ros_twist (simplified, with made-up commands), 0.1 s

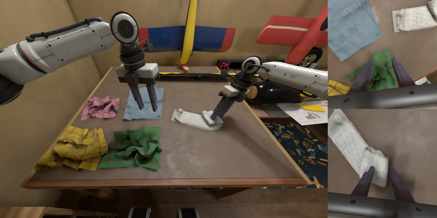R 520 -270 806, -11 23 -97, 42 -87 -26, 46. L 470 65 921, -5 -13 -99, -32 -94 14, 50. Base. Head 0 45. Camera 151 0 1227, 71 0 -71, 0 -100 0

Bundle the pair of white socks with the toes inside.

right_twist: {linear: {x: -0.009, y: 0.012, z: -0.020}, angular: {x: 0.00, y: 0.00, z: 0.00}}
right_gripper: {position: 0.035}
left_twist: {linear: {x: 0.000, y: 0.000, z: 0.000}, angular: {x: 0.00, y: 0.00, z: 0.00}}
left_gripper: {position: 0.050}
cmd_vel: {linear: {x: 0.000, y: 0.000}, angular: {z: 0.00}}
head: {pan: 0.00, tilt: 0.00}
